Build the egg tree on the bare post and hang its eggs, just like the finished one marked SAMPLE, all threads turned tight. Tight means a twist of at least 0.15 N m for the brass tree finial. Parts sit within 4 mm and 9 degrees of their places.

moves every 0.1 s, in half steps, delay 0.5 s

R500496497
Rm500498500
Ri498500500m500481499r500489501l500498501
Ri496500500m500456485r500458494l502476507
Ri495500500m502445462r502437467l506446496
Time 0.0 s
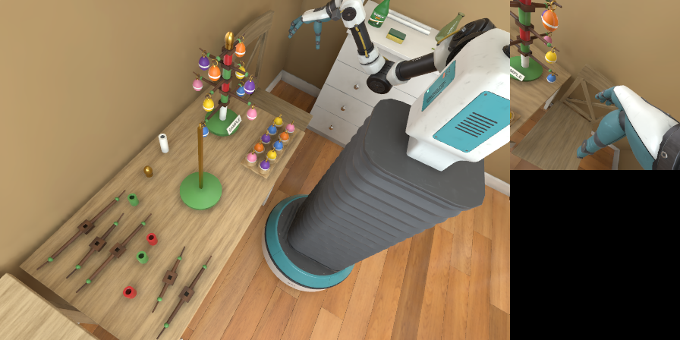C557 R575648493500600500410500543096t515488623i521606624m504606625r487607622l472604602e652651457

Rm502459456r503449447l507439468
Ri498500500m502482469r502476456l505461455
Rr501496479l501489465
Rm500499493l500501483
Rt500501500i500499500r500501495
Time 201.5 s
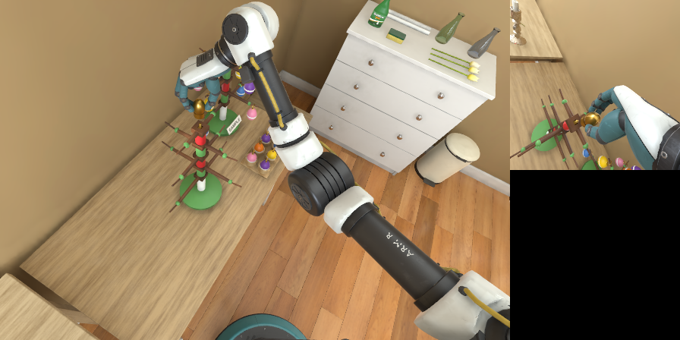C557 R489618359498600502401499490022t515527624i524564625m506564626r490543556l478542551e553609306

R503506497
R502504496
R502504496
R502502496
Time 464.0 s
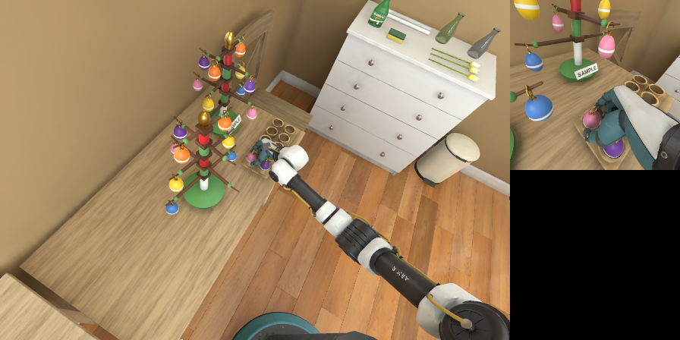C557 R535714394450587499498500600024t516519624i515573625m507543575r490540566l479539560e601667300

Rt501503499i501494499
R501490499m500500497r500500497
R500478497m500500497r500501498l500501498
R500454494t500504500r500501498
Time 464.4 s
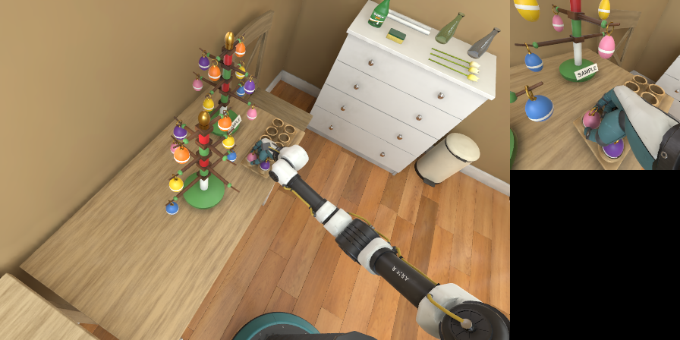C557 R535713394450587499498500600021t515522624i515572625m507543574r490540566l479539560e601667300

R499430490m500501498
R499424477500502500500i500496500
R497436460500504500500
R494456436501506501500
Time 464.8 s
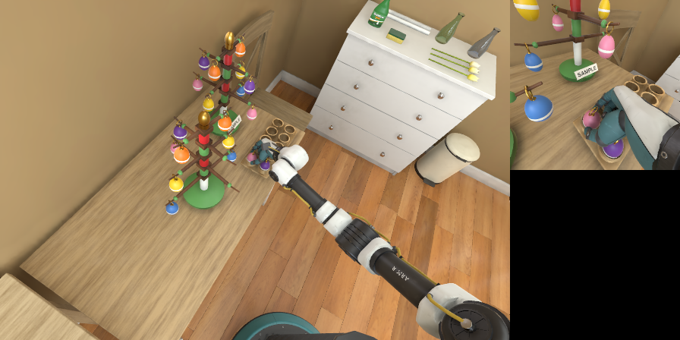C557 R535713395450587499498500600021t515522624i515572625m507543571r490540563l479539557e601667300

R490474413501506501500
R486482394500506500500
R487480386500508500500
R490474386499508499500
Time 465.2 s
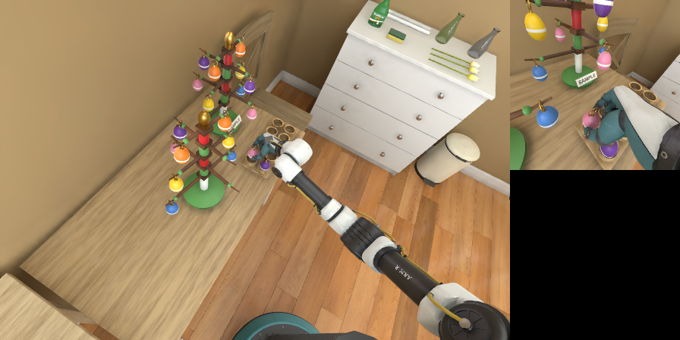C557 R535702393450587500498500600021t515522624i515571625m507544569r490541561l478540556e606666301

R490470386497508500500
R487466389497508500500
R484466389497508500500
R481466394499506499500
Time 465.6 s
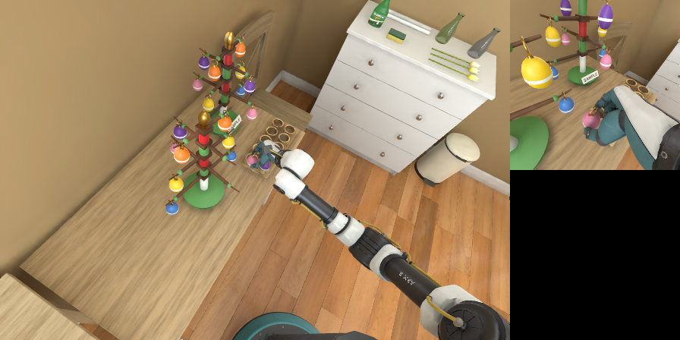C557 R533696377450587502503499600021t515522625i515571626m507544568r490541561l478540556e613672295

R479470401500504500500
R481474421500502500500
R485482444500502500500
R491488468
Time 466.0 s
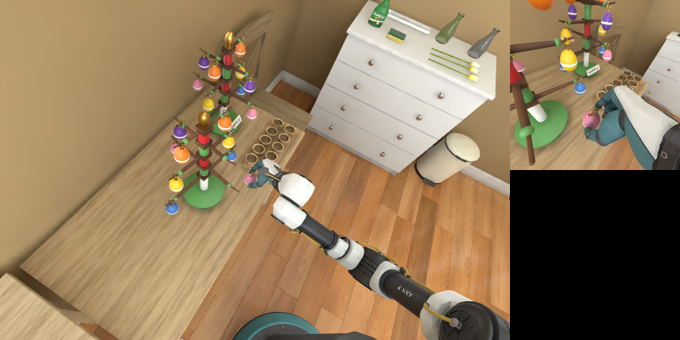C557 R530691355451587505510499600021t515522625i515571626m507544568r490541561l478540556e613680283

hold
R499496496
hold
hold
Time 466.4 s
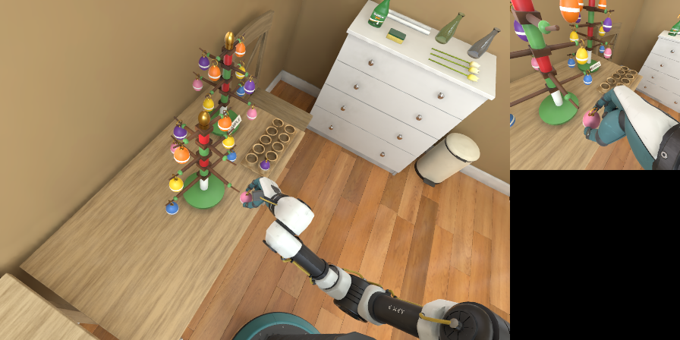C557 R527685336451587507513500599021t515522625i515571626m507544568r490541561l478540556e601687266

hold
hold
hold
hold
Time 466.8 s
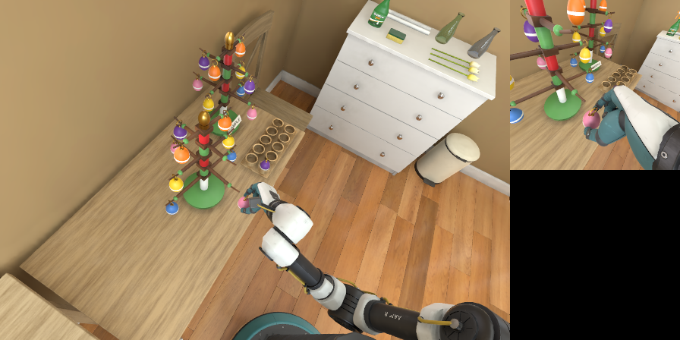C557 R525684332451587507514500599021t515522625i515571626m507544568r490541561l478540556e598688261

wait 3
R494498502
R488500511
R481500517500498500500
R476500518
R473500518
R476500516
R478500514
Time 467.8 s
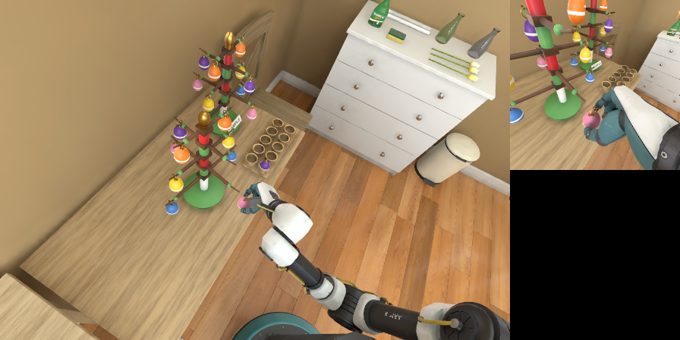C557 R525684332451587507514500599021t515522625i515571626m507544568r490541561l478540556e597687262

R479502513
R487506509
R494508502
hold
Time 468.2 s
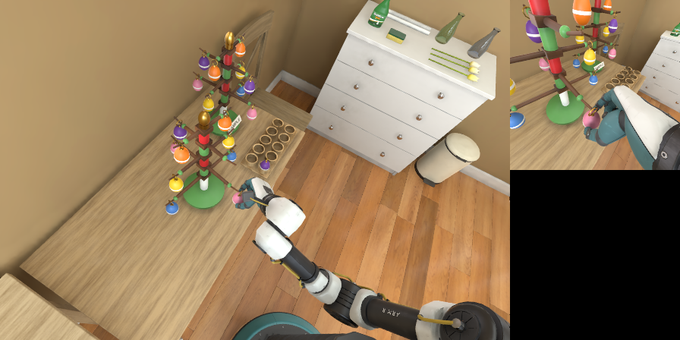C557 R520685337451587506513500599021t515522625i515571626m507544568r490541561l478540556e593686265

hold
hold
hold
hold
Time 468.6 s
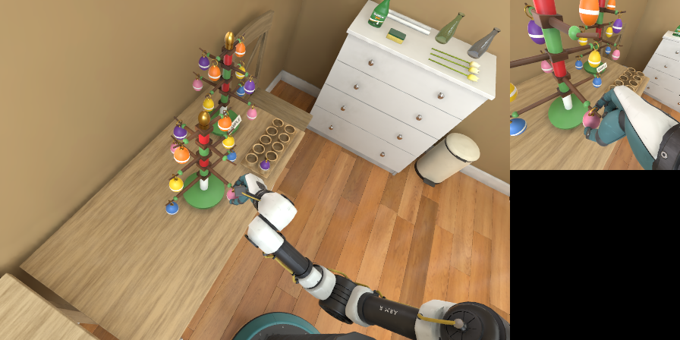C557 R516686339451587506513500599021t515522625i515571626m507544568r490541561l478540556e591685266

hold
R501500499t500502500i500498500
Rt499500500i500499500
R500500497t500498500i500502500
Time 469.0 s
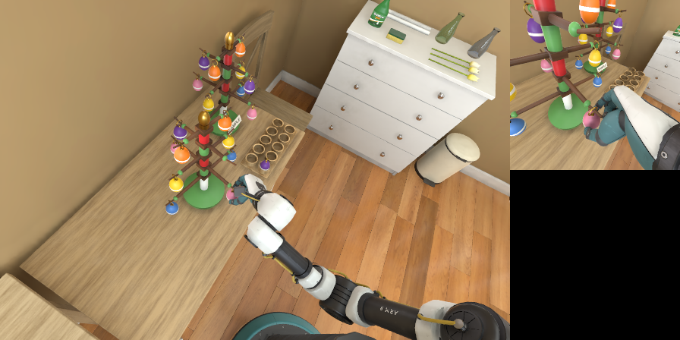C557 R516687340451587507513500599021t515522625i515571626m507544568r490541561l478540556e591685266

R500498497t500496500i500504500
R510494496t500491500i500510500m500500502r500500501l500500501
R524488494t500493500i500508500m500499503r500500502l500499502
R542482493i500504500m500499504l501499503
R550480493t500499500m500500503r500500502
R551484506500496500500m500500503r500500502
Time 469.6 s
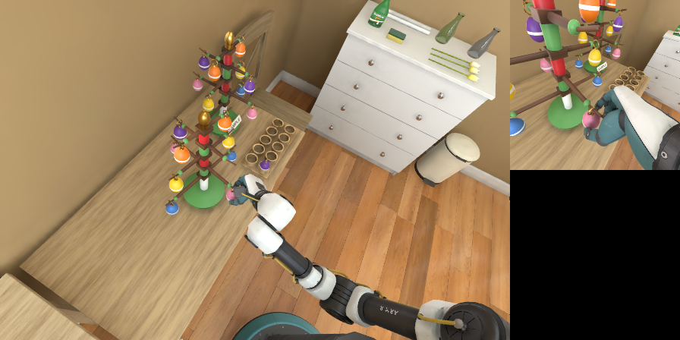C557 R516688340451587506513500599022t515521625i515572626m507544568r490541561l478540556e592685266

R545494524500490497500r500500502l500500501
R542506554500484497500
R541514576499478499500r500499501
R545520593499474499500
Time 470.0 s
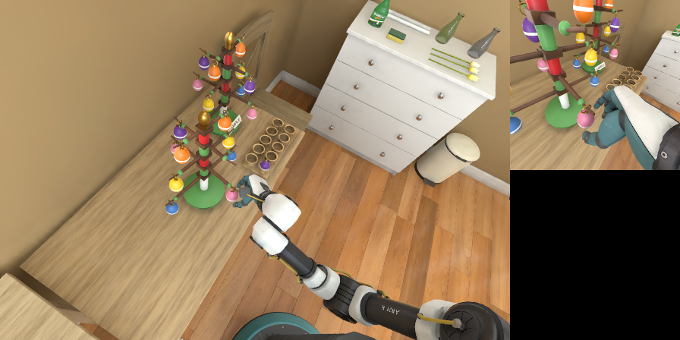C557 R521686339451587507513500599034t515513625i515581626m507543571r490541563l478540557e596686267

R551520599499474499500
R554518600500474500500
R554514597501476501500
R555518598500478503500
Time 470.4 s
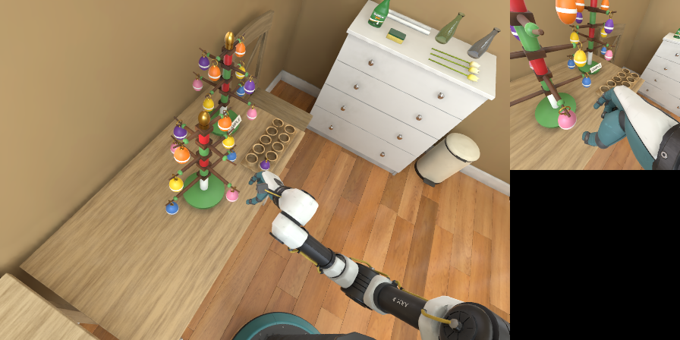C557 R530686344451587504507500600034t515513625i515580626m507543574r490541565l479539559e611683277

R555522595501482504500
R551530588503486503500
R545532575501492501500
R532528552501496501500
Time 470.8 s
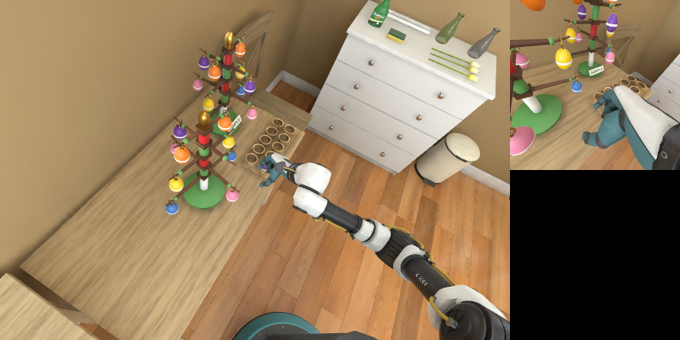C557 R540691363453588494489501599034t515513625i515580626m507543574r490540566l479539559e633666298

R520518528
R509508510
hold
hold
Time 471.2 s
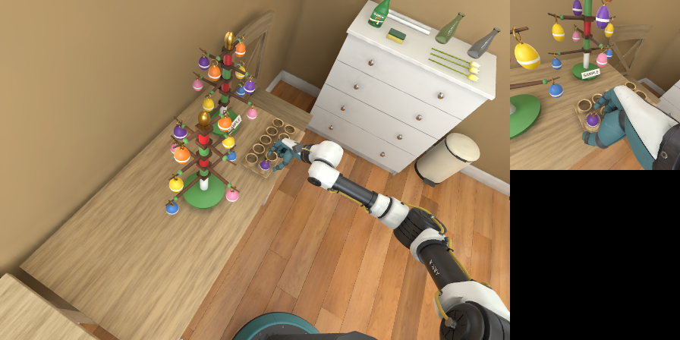C557 R552696382452587488475500597034t515513625i515580626m507543574r490540566l479539559e639654306

hold
hold
hold
hold
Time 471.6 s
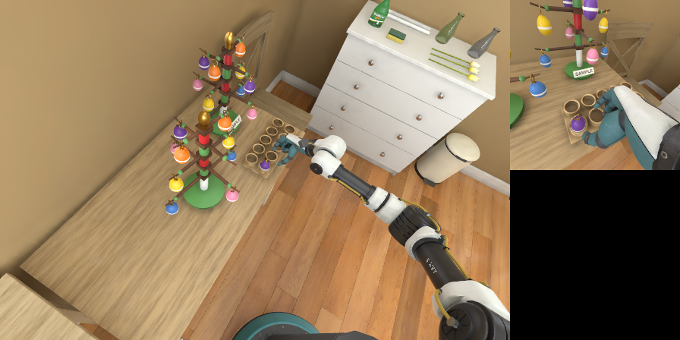C557 R557700390452587487473500596034t515513625i515580626m507543574r490540566l479539559e636654307

R495504497
R489514494
R479528492
R472538490499500499500
R468542488
R471540488500500500500
R478530490
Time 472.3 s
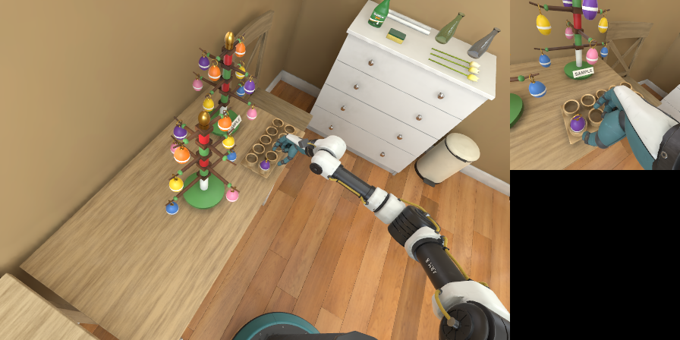C557 R556701390452587487474500596034t515513625i515580626m507543574r490540566l479539559e635655307

R488518492
R495506494
R499500496
hold
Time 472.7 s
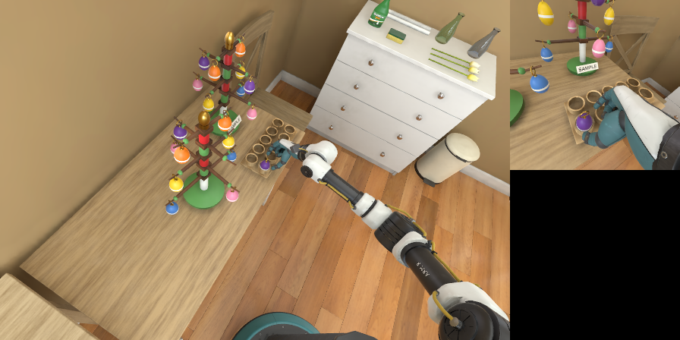C557 R551709389452587486474501596034t515513625i515580626m507543574r490540566l479539559e627661304

hold
hold
hold
hold
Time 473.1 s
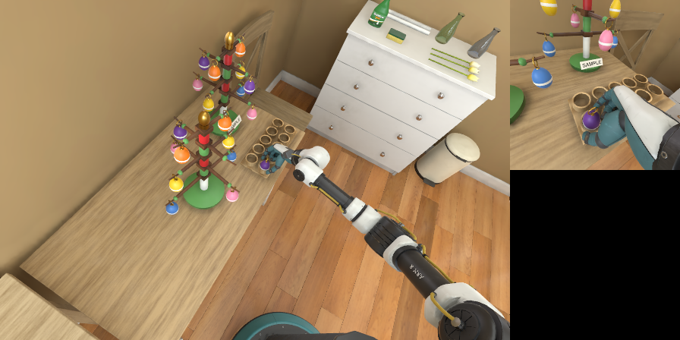C557 R548714387452587486474500596034t515513625i515580626m507543574r490540566l479539559e622664302

hold
R500496497t500505500i500495500
hold
Rt500505500i500495500
Rt500505500i500494500
Ri500493500
Rt500505500i500498500
Rt500505499
Rt500505499
Rt499501499i500497499
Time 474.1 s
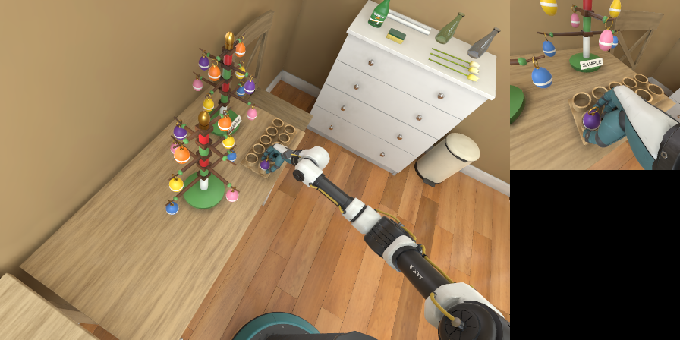C557 R548714387452587487474500596027t515517625i515576626m507543574r490540566l479539559e622664302

Rt499503499i500492498m500500499r500500499l500500499
Rm500500497r500500498l500500498
Rt500504500r500500497l500500497
R500490497i501495500m500500497r500500497
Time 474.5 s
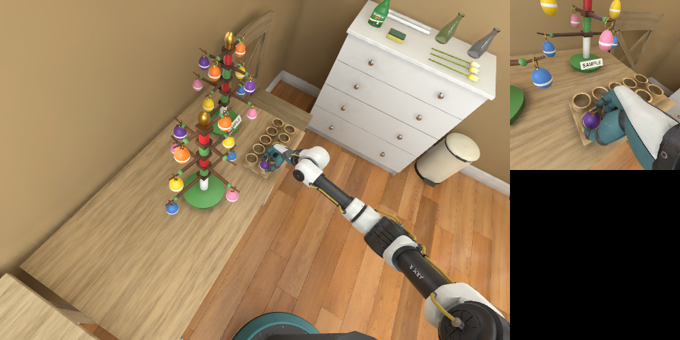C557 R548714387452587487474500596021t516522625i515572626m507543574r490540566l479539559e622664302

R500478497m500500497l501501498
R499454496
R498426491r500501499
R490408477
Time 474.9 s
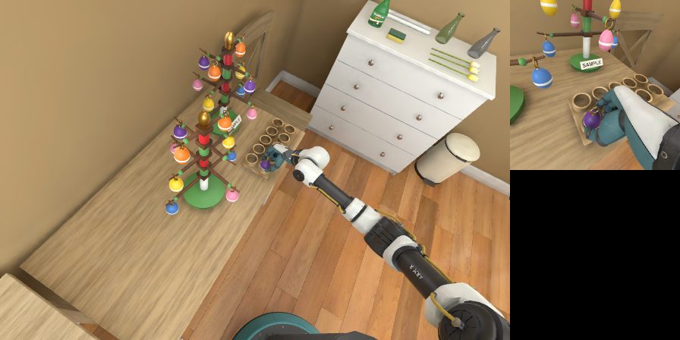C557 R548714387452587487474500596020t515522624i515571625m507543573r490540565l478539558e622664302

R480402459500502500500
R468410440500504500500
R459418424500506500500
R454424415500506500500
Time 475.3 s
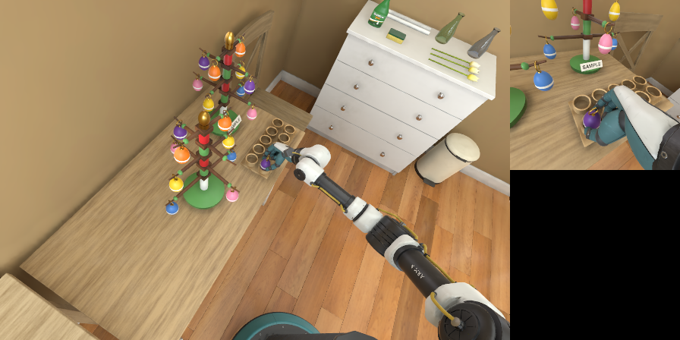C557 R548710387452587487474500596020t515522625i515570626m507543569r490540562l479540556e624663303

R453426414499506501500
R453426414499506501500
R453428414499506499500
R451426412500506500500
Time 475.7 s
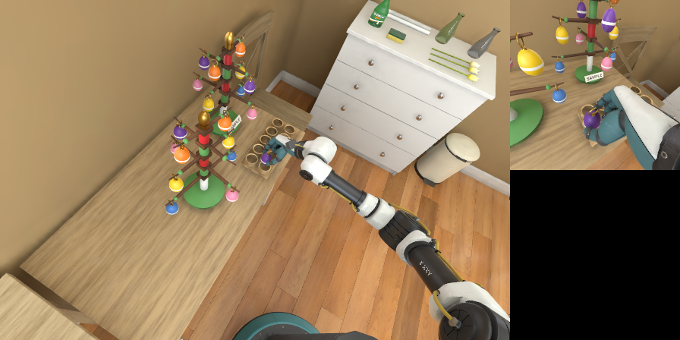C557 R544692381452587488475500597020t515522625i515570626m507543569r490541561l479540555e631659305

R453428414500506500500
R454430418500506500500
R456434424499506499500
R464446436499504499500t501505499i500496499m500500499r499501499
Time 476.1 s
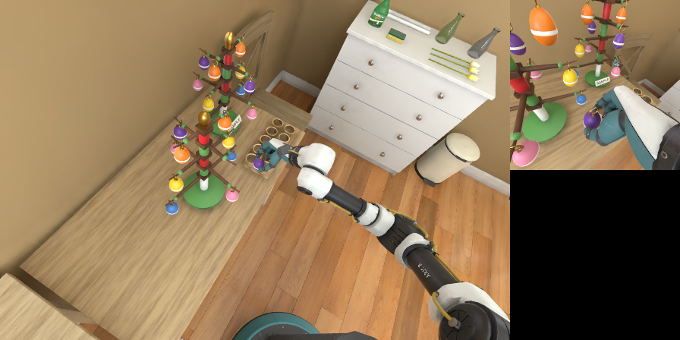C557 R535678364451587490480500598020t515522625i515570626m507543569r490541561l479540555e629662303

R474462453
R487478474
R497488487500500500500
hold
